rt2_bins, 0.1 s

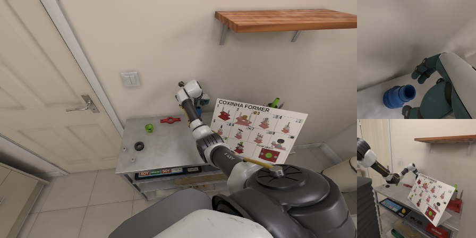R 565 -448 121, 0 0 -100, 34 -94 0, 49, tips 15 15 124, 24 78 126, 7 78 125, -10 40 66, -21 39 59. Base. Head -27 48. Camera 63 -40 698, 59 -30 -75, -45 -89 0

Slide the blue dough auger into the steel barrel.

0 128 128 121 128 128 128 146 128 130 128 128 125 128 128 125 128 128 128 128 128 128 128 128 128 128 128 128
